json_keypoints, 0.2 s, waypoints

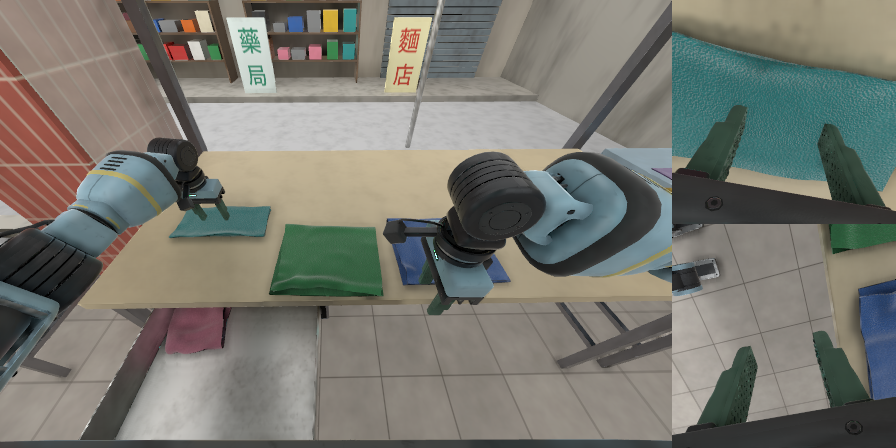R 384 -161 961, 1 0 -100, 100 -1 1, 46. L 686 358 861, 11 -2 -99, 0 100 -2, 58. Base. Head 0 45. Camera 194 0 1317, 71 0 -71, 0 -100 0
{"right": {"points": [383.5, -161.0, 1081.5, 351.5, -160.5, 961.3, 417.1, -161.1, 961.7]}, "left": {"points": [673.0, 359.8, 980.2, 686.5, 396.6, 860.3, 686.5, 319.0, 861.6]}, "base": [0.0, 0.0, 0.000], "head": [-0.001, 0.784]}

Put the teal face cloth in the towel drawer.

{"right": {"points": [383.6, -161.0, 1081.5, 351.3, -160.5, 961.3, 417.0, -161.1, 961.6]}, "left": {"points": [673.1, 359.8, 980.1, 686.5, 396.6, 860.2, 686.4, 319.0, 861.5]}, "base": [28.9, 0.0, 0.000], "head": [-0.003, 0.785]}
